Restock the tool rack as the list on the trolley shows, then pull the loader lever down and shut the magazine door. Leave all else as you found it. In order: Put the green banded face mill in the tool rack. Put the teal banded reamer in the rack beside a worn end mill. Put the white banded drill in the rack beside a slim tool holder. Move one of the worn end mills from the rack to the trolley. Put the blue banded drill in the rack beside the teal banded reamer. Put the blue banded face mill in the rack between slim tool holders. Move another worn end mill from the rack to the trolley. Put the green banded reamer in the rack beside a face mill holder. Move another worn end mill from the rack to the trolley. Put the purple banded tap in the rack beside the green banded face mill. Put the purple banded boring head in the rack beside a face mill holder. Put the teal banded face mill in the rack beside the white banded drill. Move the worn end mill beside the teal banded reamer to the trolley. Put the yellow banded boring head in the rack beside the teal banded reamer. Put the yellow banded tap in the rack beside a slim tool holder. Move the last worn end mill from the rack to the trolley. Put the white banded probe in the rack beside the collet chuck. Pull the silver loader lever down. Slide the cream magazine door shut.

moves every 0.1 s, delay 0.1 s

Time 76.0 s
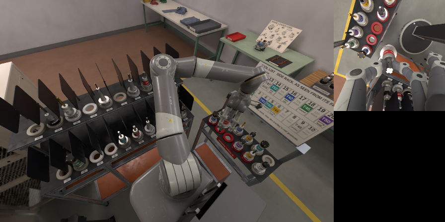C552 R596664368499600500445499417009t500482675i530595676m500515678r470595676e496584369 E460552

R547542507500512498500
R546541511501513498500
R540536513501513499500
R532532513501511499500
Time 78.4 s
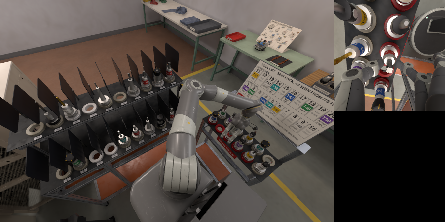C552 R625720375500600500424500435028t500474675i530613666m500525678r470612667e531620375 E460552

Rr500510492
Ri500503497r500506495
R500500500i500503497
Ri500504496
R500496500
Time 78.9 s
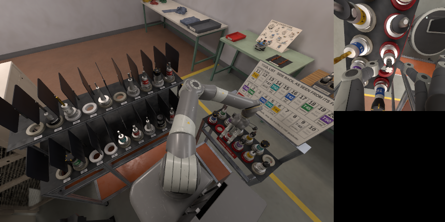C552 R624720376500600500424500435028t500473675i530621660m500525678r470624658e531620375 E460552

R500488500
R501475500i500505496
R502463501
R505460503500502500500
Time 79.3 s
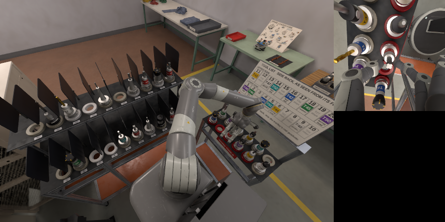C552 R624715376500600500424500435028t500473675i530622660m500525678r470624657e530616375 E460552

R510467506500506500500i500501499
R514478508500513500500t500501500i500499501m500498500
R517487509500522500500t500506499i500496504m500491498r500496503e515496496
R517493510500528501500t500501500i500499501m500498500r500500499
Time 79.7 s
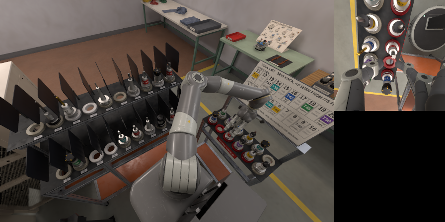C552 R629700378500600500418500443028t500473675i530625657m500525678r470624657e533607374 E460552

R519497512500531500500t500507498i500498502m500490497r500496503
R522499513500532500500t500499501i500502498m500503502r500503498
R524501514501532500500
R524503514501530500500t500498501m500505502
